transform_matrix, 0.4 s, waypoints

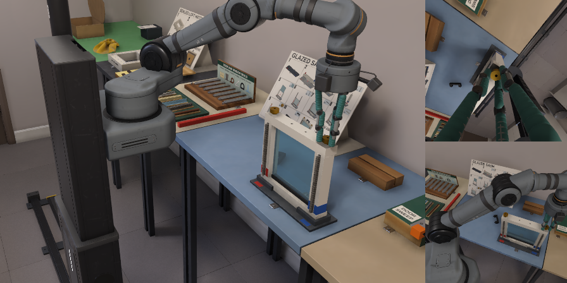R 464 -310 261, 0 1 -100, -24 -97 -1, 26. Base. Camera -296 -1056 769, 44 77 -45, 87 -49 1
matrix: 0.972 -0.235 0.004 0.464 -0.235 -0.972 0.005 -0.310 0.003 -0.006 -1.000 0.261; gripper: 0.026
base: 0.000 0.000 0.000

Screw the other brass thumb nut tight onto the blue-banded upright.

matrix: 0.501 -0.866 0.005 0.464 -0.866 -0.501 0.003 -0.311 0.000 -0.006 -1.000 0.261; gripper: 0.022
